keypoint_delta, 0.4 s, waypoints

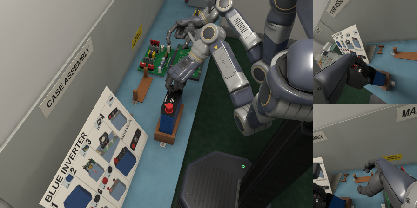R 96 697 862, -40 64 -65, -85 0 52, 50, tips 15 14 124, 24 79 125, 6 80 125, -10 40 66, -21 39 60. L 92 750 675, 0 100 0, 87 0 50, 23, tips 15 -29 124, 24 -65 126, 7 -69 126, -10 -41 66, -21 -39 59. Base. Camera 950, 2 79 62, 100 -2 0

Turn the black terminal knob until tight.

R500500500496500503504500499t500500500i500500500r500500499l500500500 L500500500486500474514500525t501492498i499506498m500506498r500500497l500500498 B500500500
